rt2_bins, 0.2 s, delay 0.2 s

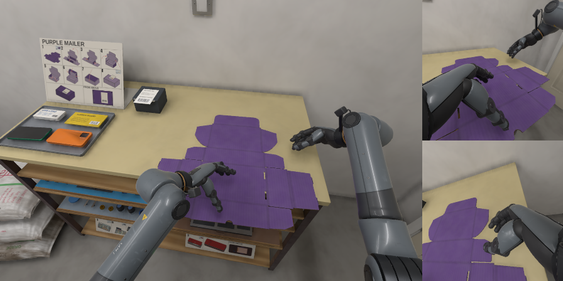R 682 -202 925, -12 79 -60, 91 -16 -39, 36, tips 17 21 124, 26 73 125, 6 73 124, -15 73 121. L 472 26 911, 1 -63 -77, -98 15 -13, 96, tips 17 13 122, 29 -106 123, 6 -107 125, -18 -107 121. Base. Camera 131 13 1445, 70 11 -70, 15 -99 0

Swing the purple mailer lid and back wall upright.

0 131 130 130 149 146 120 160 128 128 128 128 128 128 128 128 128 128 128 128 128 128 128 128 128 128 0 128 128 128 128 128 128 128 128 128 128 128 128 128 128 128
